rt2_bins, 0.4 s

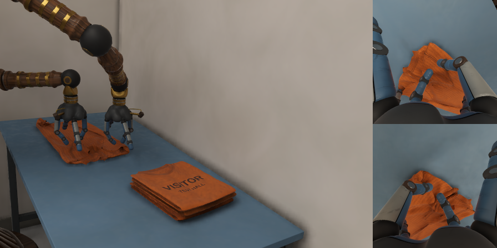R 608 -283 876, 0 0 -100, -99 17 0, 21, tips 0 -21 179, 146 0 157, 0 20 179, -146 0 158. L 400 -225 896, 0 0 -100, -97 23 0, 22, tips 0 21 179, 146 0 157, 0 -20 179, -146 0 157. Base. Camera -290 -1683 1489, 66 69 -30, 74 -67 7

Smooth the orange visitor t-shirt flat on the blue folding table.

0 129 128 116 128 128 128 227 128 128 128 128 128 128 128 128 128 128 128 128 127 119 107 128 128 137 226 128 128 128 128 128 128 128 128 128 128 128 128 128 128 128
